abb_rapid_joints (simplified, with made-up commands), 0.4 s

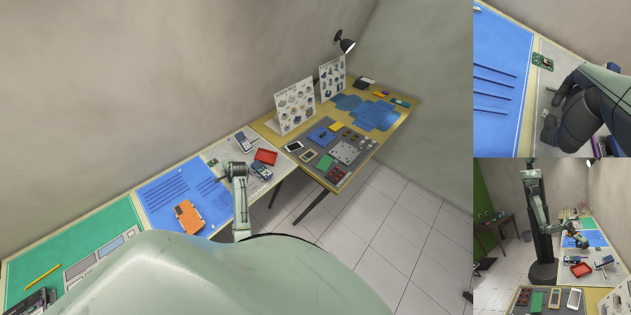R joints -44 7 106 8 -77 -13, 431 399 16, 0 0 -100, 54 84 0, 8, tips 22 37 129, 24 76 131, 8 53 89, -13 48 79. Torso joints 614. Base. Head 40 52. Camera 88 49 805, 47 40 -78, 64 -76 0
MoveAbsJ [-43.6,6.8,106.4,8.3,-77.0,-12.9], v10, fine, tool0;
g_MoveTo 8.1;
Set_thumb [22.3,37.0,129.0];
Set_index [23.6,75.8,130.6];
Set_middle [8.3,52.6,89.0];
Set_ring [-13.5,48.0,79.2];
Set_torso [613.7];
Set_base [0.0,0.0,0.0];
Set_head [40.1,51.6];

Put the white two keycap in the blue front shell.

MoveAbsJ [-44.5,6.1,105.3,7.8,-75.1,-12.3], v40, fine, tool0;
g_MoveTo 8.4;
Set_thumb [22.2,36.3,129.7];
Set_index [23.6,75.9,130.5];
Set_middle [8.3,52.7,88.3];
Set_ring [-13.5,48.0,79.3];
Set_base [0.1,0.0,0.0];
